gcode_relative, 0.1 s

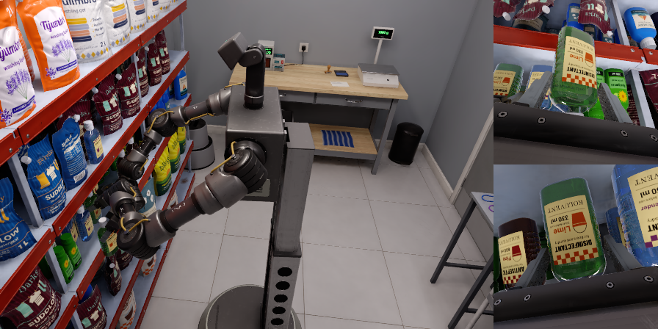R 734 -95 94, 83 -6 -55, 8 100 1, 84. L 589 101 121, 56 2 -83, 12 99 10, 72. Base. Camera 79 1101 1154, -1 -83 -56, -100 -1 4

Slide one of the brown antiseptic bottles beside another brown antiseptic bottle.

T2 G91 G1 X0.0 Y0.0 Z0.0 A0.0 B0.0 C0.0 S64.1
